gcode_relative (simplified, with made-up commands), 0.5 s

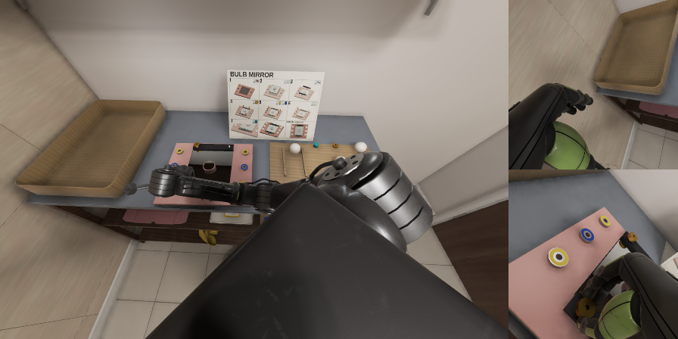R 491 -76 44, -1 0 -100, 86 -51 0, 20, tips 15 24 125, 23 60 125, 6 58 123, -10 43 56, -22 42 51. L 441 275 450, 0 0 -100, -100 0 0, 96, tips 15 12 123, 21 -106 124, 4 -106 125, -13 -107 122, -28 -104 102. Base. Head -44 55. Camera 72 -46 619, 41 -40 -82, -69 -72 0

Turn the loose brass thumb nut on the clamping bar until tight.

T1 G91 G1 X2.9 Y-1.4 Z-0.3 A0.3 B-0.3 C-0.5 S4.6
T1 M100 (index) -0.6 1.2 -0.3
T2 G91 G1 X0.7 Y-0.2 Z-0.2
